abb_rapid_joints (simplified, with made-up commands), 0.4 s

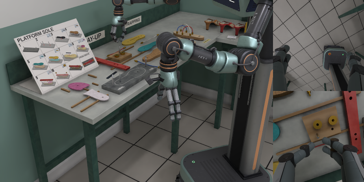R joints 18 51 58 55 -85 -46, 454 -613 906, 7 10 -99, 93 35 10, 16, tips 0 -17 146, 12 16 147, -12 16 146. L joints 25 16 90 16 -115 90, 528 333 972, 0 0 -100, 0 -100 0, 126, tips 0 75 145, 12 -74 147, -12 -74 147. Torso joints 816. Base. Camera 942 1284 1584, -26 -84 -47, -95 31 -2
T_ROB_R: MoveAbsJ [17.6,50.7,57.6,54.8,-85.0,-46.2], v10, fine, tool0;
T_ROB_R: g_MoveTo 16.4;
T_ROB_R: Set_thumb [0.0,-17.3,145.6];
T_ROB_R: Set_index [11.5,16.2,146.6];
T_ROB_R: Set_middle [-11.5,16.3,146.3];
T_ROB_L: MoveAbsJ [25.0,15.9,90.1,16.0,-115.1,90.1], v10, fine, tool0;
T_ROB_L: g_MoveTo 126.1;
T_ROB_L: Set_thumb [0.0,75.1,145.4];
T_ROB_L: Set_index [11.5,-74.1,146.5];
T_ROB_L: Set_middle [-11.5,-74.1,146.5];
Set_torso [816.4];
Set_base [0.0,0.0,0.0];

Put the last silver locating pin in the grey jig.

T_ROB_R: MoveAbsJ [18.1,49.3,56.5,52.9,-84.2,-42.5], v30, fine, tool0;
T_ROB_R: g_MoveTo 16.3;
T_ROB_R: Set_thumb [0.0,-17.1,145.6];
T_ROB_R: Set_index [11.5,16.1,146.7];
T_ROB_R: Set_middle [-11.5,15.8,146.5];
T_ROB_L: MoveAbsJ [25.1,16.0,90.1,16.0,-115.1,90.1], v10, fine, tool0;
